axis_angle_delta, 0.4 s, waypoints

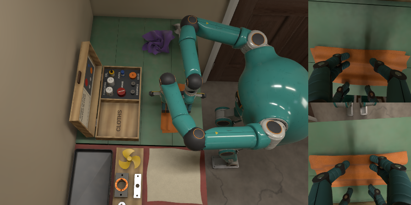R 416 10 800, 5 2 -100, 0 100 2, 47, tips 0 -32 145, 12 31 146, -12 31 146. L 514 8 800, -4 1 -100, 1 -100 -1, 46, tips 0 32 146, 12 -31 146, -12 -31 147. Base. Camera 614 646 2126, -3 -44 -90, -100 -2 4

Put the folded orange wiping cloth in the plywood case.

right position: 0.5 -0.2 -2.2; rotation: 0.59 -0.74 -0.33 0.5; gripper: 4.7; thumb: 0.0 0.1 0.0; index: 0.0 0.0 0.0; middle: 0.0 -0.1 0.0
left position: 0.0 -0.3 -2.1; rotation: 0.07 -0.15 -0.99 0.2; gripper: 4.7; thumb: 0.0 0.0 0.0; index: 0.0 0.0 0.0; middle: 0.0 0.0 0.0
